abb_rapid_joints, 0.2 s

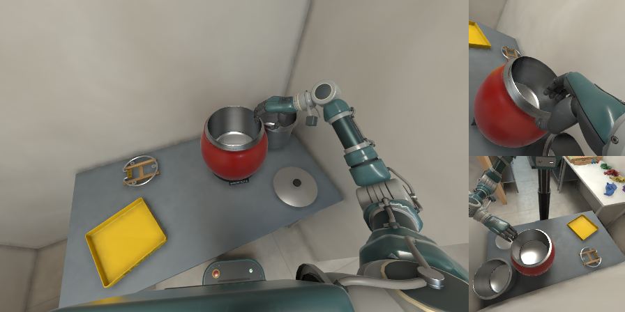R joints 37 40 -24 87 89 -73 -51, 585 -158 337, 12 25 -96, 36 89 28, 48, tips 15 15 124, 21 78 125, 4 78 125, -12 79 121, -28 81 109. Torso joints 857. Base. Head -4 56. Camera 125 -9 816, 56 -4 -83, -7 -100 0
MoveAbsJ [37.5,40.0,-23.8,87.0,88.8,-72.6,-51.2], vmax, fine, tool0;
g_MoveTo 47.8;
Set_thumb [15.3,15.5,124.1];
Set_index [20.7,78.2,125.3];
Set_middle [3.8,78.4,125.5];
Set_ring [-12.3,79.3,121.4];
Set_little [-27.7,80.8,109.0];
Set_torso [857.3];
Set_base [0.0,0.0,0.0];
Set_head [-4.0,55.9];

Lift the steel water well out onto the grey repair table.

MoveAbsJ [39.0,39.3,-25.6,87.3,88.7,-75.3,-50.5], vmax, fine, tool0;
g_MoveTo 48.1;
Set_thumb [15.4,15.2,124.1];
Set_index [20.6,77.8,125.5];
Set_middle [3.8,78.4,125.7];
Set_ring [-12.3,79.1,121.3];
Set_little [-27.7,80.5,109.0];
Set_base [0.1,-0.1,0.0];
